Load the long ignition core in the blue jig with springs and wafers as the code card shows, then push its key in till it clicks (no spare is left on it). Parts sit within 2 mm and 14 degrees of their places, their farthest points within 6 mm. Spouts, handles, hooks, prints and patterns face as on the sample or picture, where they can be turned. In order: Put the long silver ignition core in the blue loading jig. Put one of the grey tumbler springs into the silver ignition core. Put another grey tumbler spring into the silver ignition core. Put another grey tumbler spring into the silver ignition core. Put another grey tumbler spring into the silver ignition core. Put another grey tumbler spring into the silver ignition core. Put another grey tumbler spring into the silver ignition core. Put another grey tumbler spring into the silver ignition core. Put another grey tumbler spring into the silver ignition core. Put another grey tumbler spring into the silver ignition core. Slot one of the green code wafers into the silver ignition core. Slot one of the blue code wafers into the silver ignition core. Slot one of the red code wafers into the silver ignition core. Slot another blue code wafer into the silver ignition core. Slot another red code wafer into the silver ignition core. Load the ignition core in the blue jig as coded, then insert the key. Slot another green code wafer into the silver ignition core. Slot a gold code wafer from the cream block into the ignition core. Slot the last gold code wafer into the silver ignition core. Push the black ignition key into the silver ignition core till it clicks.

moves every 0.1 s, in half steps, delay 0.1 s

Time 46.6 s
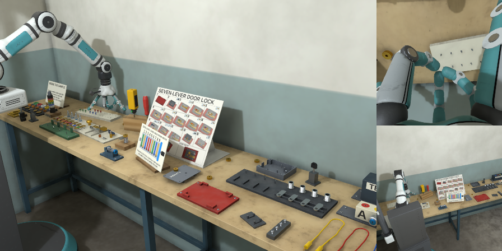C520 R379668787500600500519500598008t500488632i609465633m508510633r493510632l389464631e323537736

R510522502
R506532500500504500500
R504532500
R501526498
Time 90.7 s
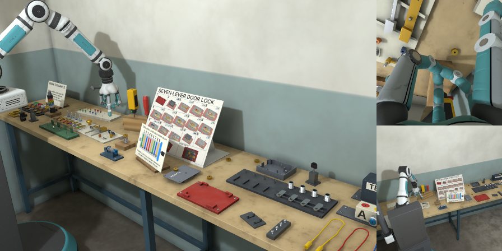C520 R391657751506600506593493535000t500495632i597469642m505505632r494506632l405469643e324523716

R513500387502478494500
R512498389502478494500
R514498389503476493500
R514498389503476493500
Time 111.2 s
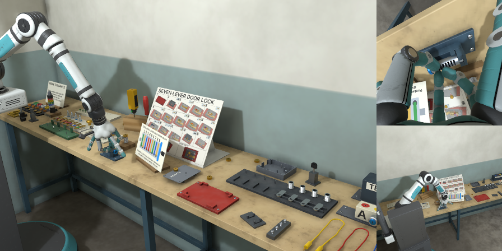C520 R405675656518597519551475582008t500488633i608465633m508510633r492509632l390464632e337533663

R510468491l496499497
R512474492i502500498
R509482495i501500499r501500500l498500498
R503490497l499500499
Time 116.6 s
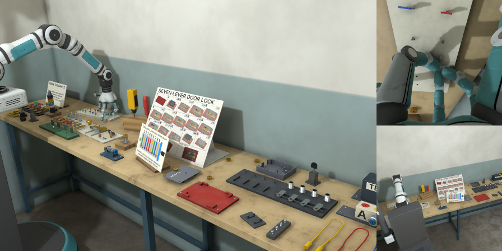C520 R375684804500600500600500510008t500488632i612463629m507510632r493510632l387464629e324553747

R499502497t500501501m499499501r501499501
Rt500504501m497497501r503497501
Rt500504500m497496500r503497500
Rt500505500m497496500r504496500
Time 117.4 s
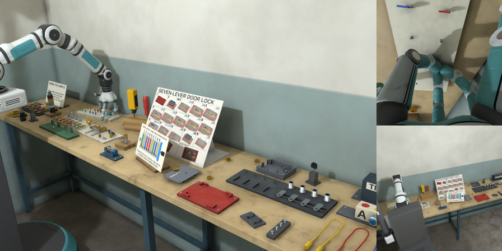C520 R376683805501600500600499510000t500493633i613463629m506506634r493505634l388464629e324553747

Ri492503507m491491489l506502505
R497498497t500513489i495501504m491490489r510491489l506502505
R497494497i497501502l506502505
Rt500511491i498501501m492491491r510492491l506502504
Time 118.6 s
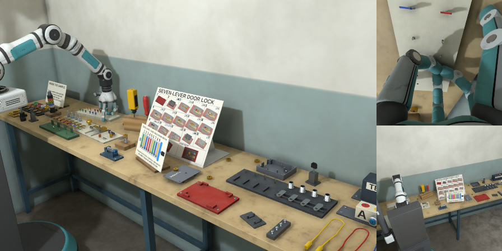C520 R375683804500600500600500510000t500495632i591471644m505505633r493505632l410471644e323553747

R502464490r511490488
R504450478
R506440459500496500500
R510438437501492498500
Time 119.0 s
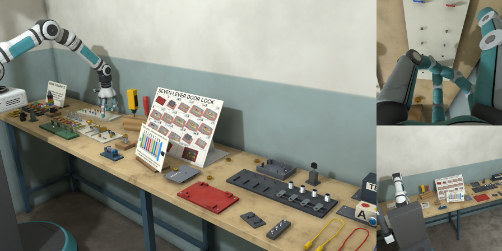C520 R376674801500600500599500510000t500495632i589471645m505505633r493505632l411471645e322547745

R514446415503490499500
R517462399503486497500
R520476392501484496500
R520486390501482496500
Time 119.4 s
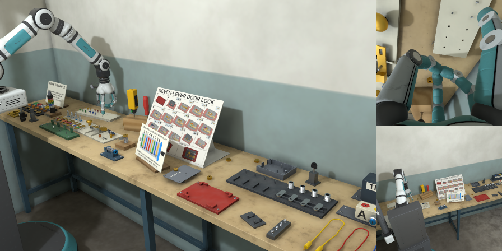C520 R379664782502600503598497519000t500495632i589471645m505505632r493505632l411471645e322533734

R520494390501480496500
R519498389502480494500
R519498389504480495500
R519498389504478495500t500510491m490489487r512490487
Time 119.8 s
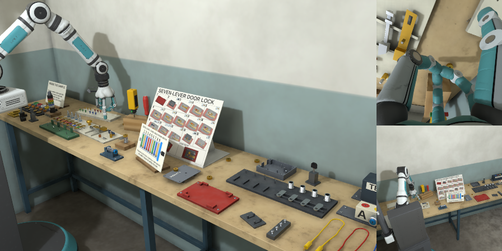C520 R384663759505600505594493533000t500495632i589471645m505505632r493505632l411471645e323525722

R519498387502478494500
R519498389501478492500
R520498390501476492500
R519500389500476494500
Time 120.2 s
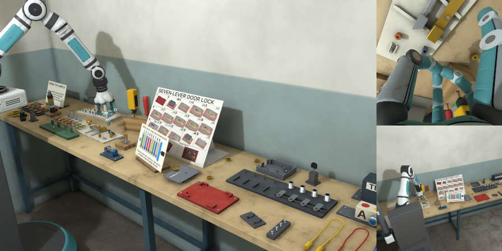C520 R388663735509599509587488548000t500495632i589471645m505505632r493505632l411471645e325520709

R519500389502476494500
R519498389501476492500
R519498389501478492500
R518498391501478492500
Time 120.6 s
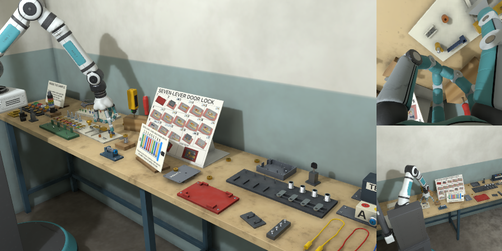C520 R393663711512599513576483562000t500495632i589471645m505505632r493505632l411471645e327518696

R516500390501478492500
R516500390500480494500
R518500391500480494500
R520500392499482491500
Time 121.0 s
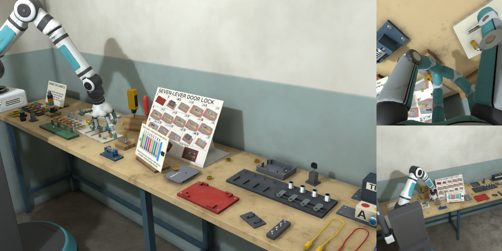C520 R397663687514598516565478573000t500495632i589471645m505505632r493505632l411471645e329519683

R518502391499482493500
R516506396500484494500
R516512407500488496500
R510524431500492496500t500510492m490489486r513490486
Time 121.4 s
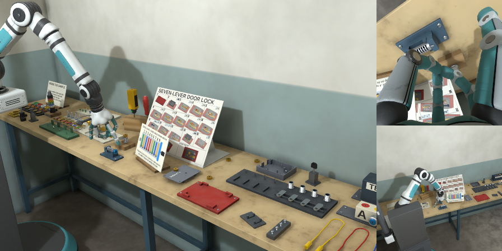C520 R401665664517597519554475580000t500495632i589471645m505505632r493505632l411471645e330523670

R507538462499494497500
R504544484
R504536500
R501520503
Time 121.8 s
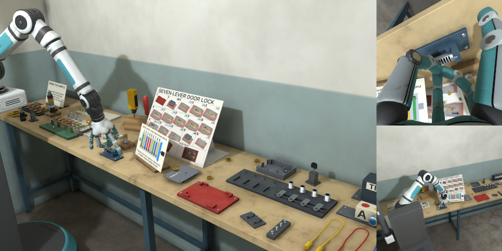C520 R403673656517597519550474582000t500495632i589471645m505505632r493505632l411471645e334530663

R499506502
hold
hold
R499502504
R497504503
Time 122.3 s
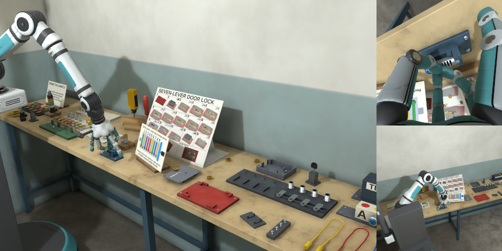C520 R403675657518597519551475582000t500495632i589471645m505505632r493505632l411471645e336531663

R499504504t500509493m489489486
R499504502
R499504502
R499504502
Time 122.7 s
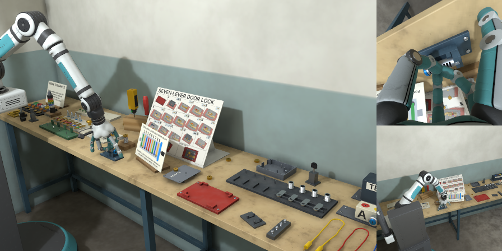C520 R403676657518597519551475582000t500495632i589471645m505505632r493505632l411471645e336532663

hold
hold
hold
hold
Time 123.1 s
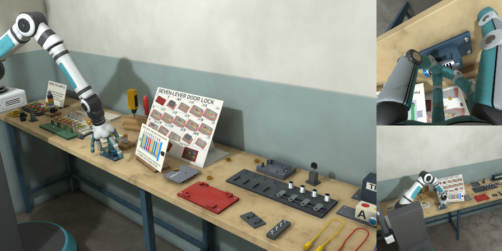C520 R404677657518597519551475582000t500495632i589471645m505505632r493505632l411471645e337533663

R500500500
hold
Rt500509494m491490489r513490485
R500498500t500506495m493492492r510491489
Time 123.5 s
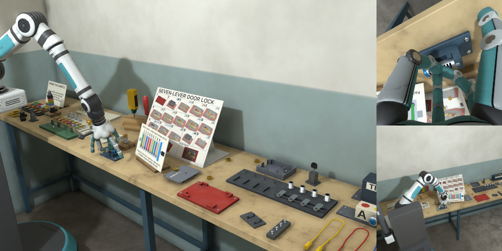C520 R404677657518597519551475582000t500495632i589471645m505505632r493505632l411471645e337533663

Rt500502499m498497498r504497497
Rt500499500m500501500r500501500
hold
Rt500499500m501501500r499501500
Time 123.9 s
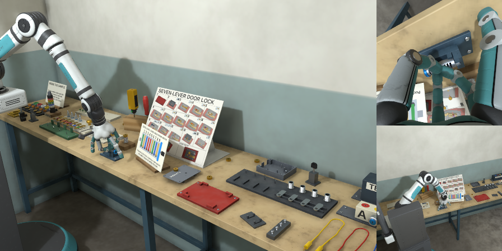C520 R404676657518597519551475582000t500494632i589471645m506505633r493505633l411471645e337533663

Rt500498500m501502500r499502500
Rt500496500i502499499m502504500r498503500l498499499
Rt500496500m503504500
Rt500497500i505498497m502503500l495498497
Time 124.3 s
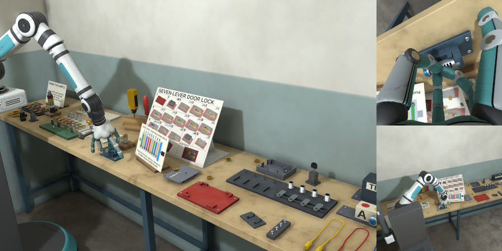C520 R404677657518597519551475582003t500492632i589471645m507507632r491506632l411471645e337533663

Rt500498500i512496493m500501500r501502500l487496493
R498496499i516495490l485495491
R497486497i515495490r502501500l488496492
R500476496i510497492m499500500r501501500l490497492
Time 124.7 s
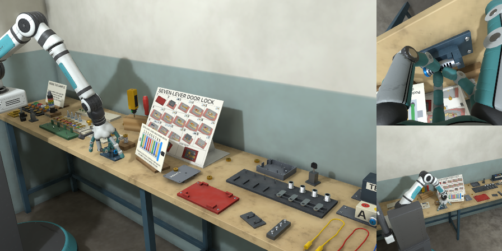C520 R404676657518597519551475582008t500489632i601467639m508510632r492509632l399467638e337533663

R507470492i506498494l492498494
R515470489i504499496l494498495
R515476489
R512482492
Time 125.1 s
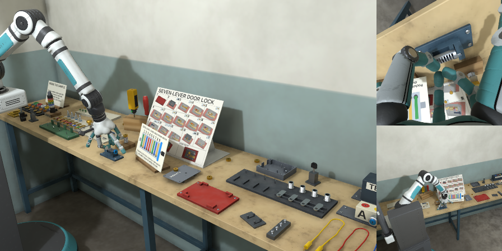C520 R406671655518597519551475582008t500489632i611464630m508510632r492510632l387464630e335530663

R506490496
Rl498499498
Rl497499497
hold
R497496501l499500499
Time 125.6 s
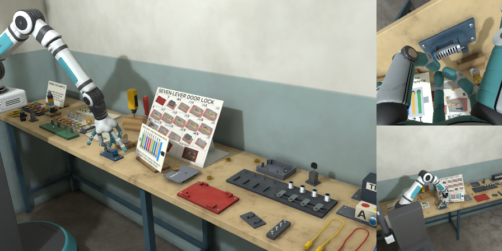C520 R407669654518597519551475582008t500489632i612464629m508510632r492510632l388464630e335530663

R497486507l499500499
R495478517
R489476539500504500500l498499498
R483482558499506502500
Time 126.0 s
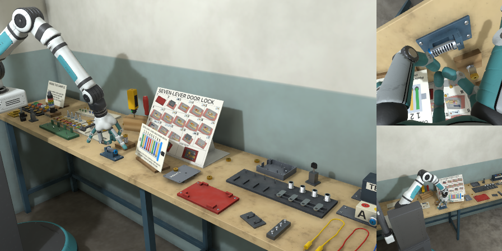C520 R407666657518597519551475582008t500489632i612464629m508510632r492510632l389464631e333528664

R480486578499510504500
R478490592500512504500l499500499
R474492602500514506500
R474494604500516506500
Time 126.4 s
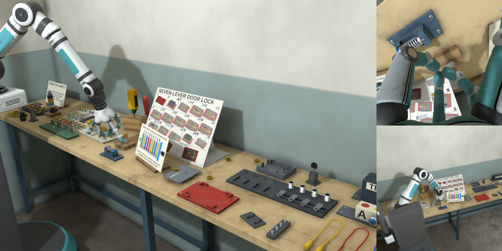C520 R403664674517597517558476578008t500489632i612464629m508510632r492510632l388464630e331523673

R473498605500516506500
R474498604500518506500l498499498
R472498603500520506500
R474498604500520506500
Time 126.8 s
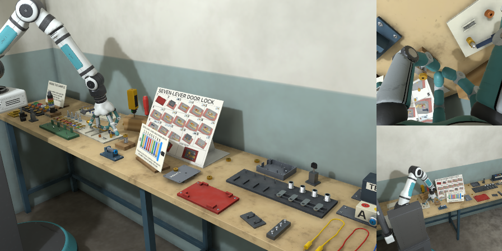C520 R397663697514598514569480570008t500489632i612464629m508510632r492510632l388464630e329519685

R473498605500520506500l500500499
R473498605500520506500
R472498603499522508500l499500499
R472498603499522508500l498499498
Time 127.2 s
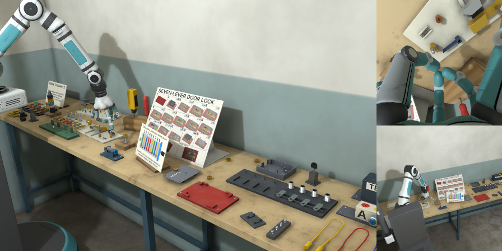C520 R391663720511599511580485559008t500489632i612464629m508510632r492510632l390464632e327519698

R474498604500522506500
R474498604498522506500l497499497
R474496604498522506500
R472498603500522506500
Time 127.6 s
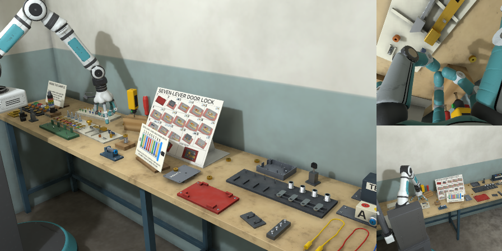C520 R386663742508599507589490545008t500489632i612464629m508510632r492510632l389464631e325520710

R472498603500522506500
R474498602498520506500
R474498604498520506500
R474498604499520504500
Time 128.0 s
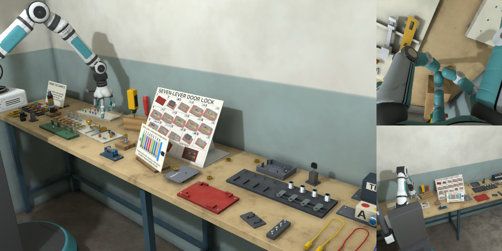C520 R380663765504600504595495530008t500489632i612464629m508510632r492510632l389464631e322524722

R474502602499518504500
R474506602499516504500
R476512598499514504500
R477516590499514502500
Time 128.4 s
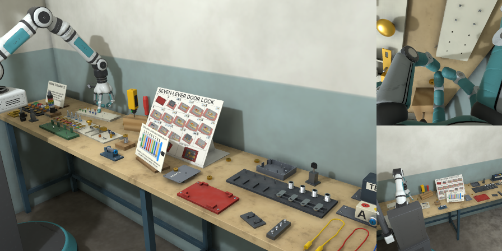C520 R375664788502600501598498517008t500489632i612464629m508510632r492510632l389464631e320531734

R481524574499512502500
R485532559499508502500
R491538539
R495538524
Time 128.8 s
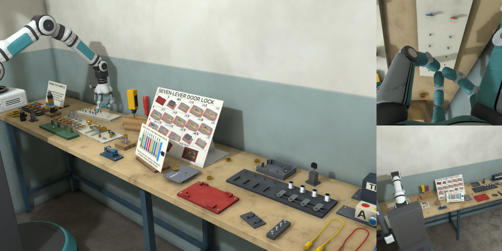C520 R371671803500600499600500510008t500489632i612464629m508510632r492510632l389464631e319541744

R495530513
R497522507
R499510502
hold
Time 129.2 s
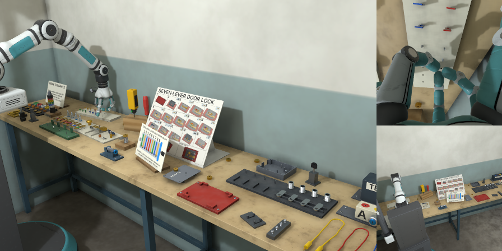C520 R370677806500600500600500510008t500489632i612464629m508510632r492510632l389464631e320547747

hold
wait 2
R501498496
hold
R500498496
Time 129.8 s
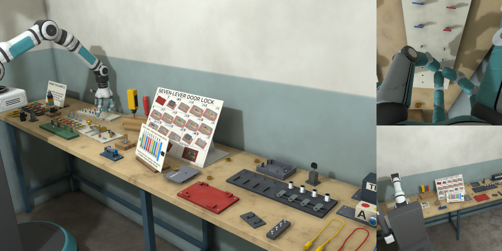C520 R370677806500600500600500510008t500489632i612464629m508510632r492510632l389464631e320547747

hold
hold
hold
R501506503
R501516507
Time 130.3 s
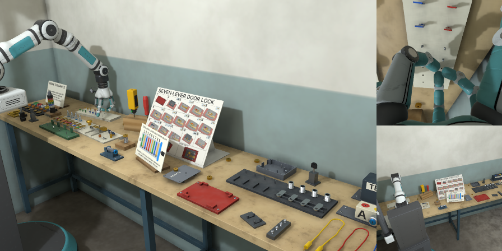C520 R370677806500600500600500510008t500489632i612464629m508510632r492510632l389464631e320547747

R501524507
R500524504
R500520500
R501514498
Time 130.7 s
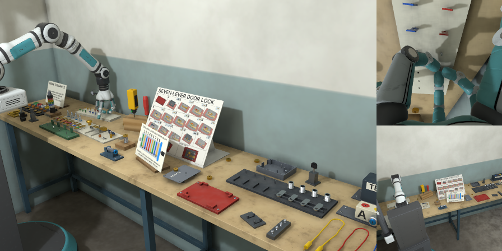C520 R370682808500600500599500510008t500489632i612464629m508510632r492510632l389464631e321552749

R501506498
Rt500499501
Rr501501501
Rm500501501
hold
Rt500501501m499500501r501500501
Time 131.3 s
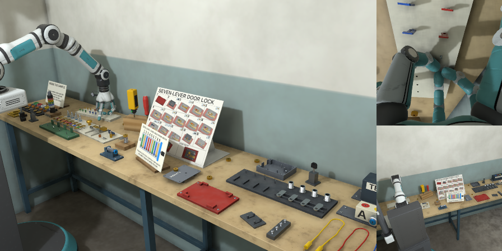C520 R371684808500600500599500510007t500489632i612464629m507509632r493509632l389464631e321553749

Rt500504501m497497501r503497501
hold
Rt500505500m497496500r504496500
R497504497t500504500m496495502r505495502
Rt500502498m497498498r503499498l499500499
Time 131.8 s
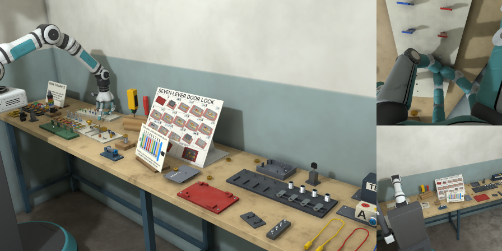C520 R371683808501600500599499510001t500493633i612464629m506507633r494506633l389464631e321553749

Rt500508492i498501502m495495493r506496493l501500501
Rt500513487i495501504m492491488r509492488l504501503
Rt500513488i494502505m491490489r510492489l506502505
R499498497i494502505m491490489r510491489l506502505
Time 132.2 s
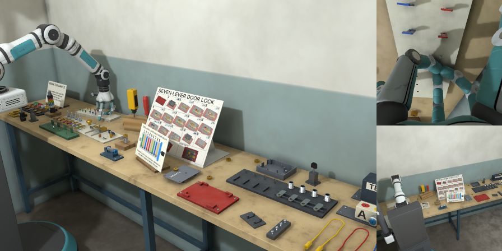C520 R371684808500600500599500510000t500494632i610464631m506506632r493504632l391464633e321553749

R499496497i494502505l506502505
R499496497t500511490i494502504m492491490r509492490l506502505
Rt500508493i494502504m493493493r508494493
Rt500509493i494502504m493492492r509493492
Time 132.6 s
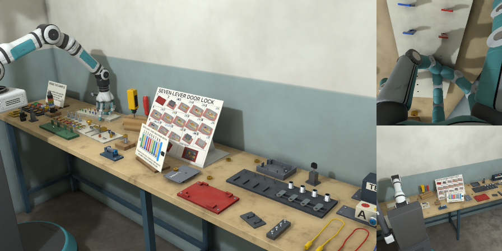C520 R370683808500600500599500510000t500494632i604466636m506506632r493504632l397466638e321553749

Ri494502504
R499496497i494502504
R499490497i494502504r509493491
R501482496i494502503
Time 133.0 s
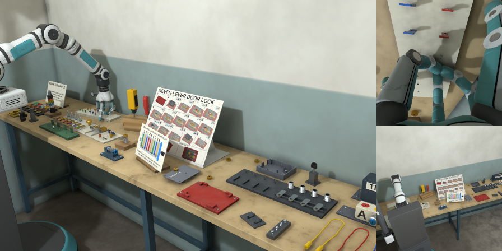C520 R370683808500600500600500510000t500495632i596469641m506506633r493504633l400467640e321553749

R501470492
R502458484
R506444468i498500501m492492491r509492490
R510434448501496498500
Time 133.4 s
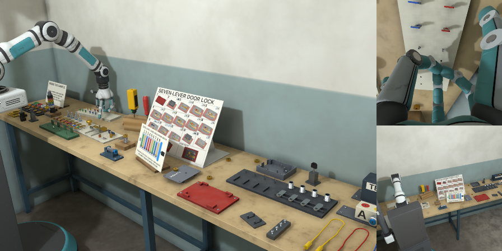C520 R371677806500600500600500510000t500495632i590471645m506506633r493504633l400467640e320548747

R516440422503490499500
R520454402503486499500t500509492m491491490r510492489
R522472392503484497500
R520482390501484496500
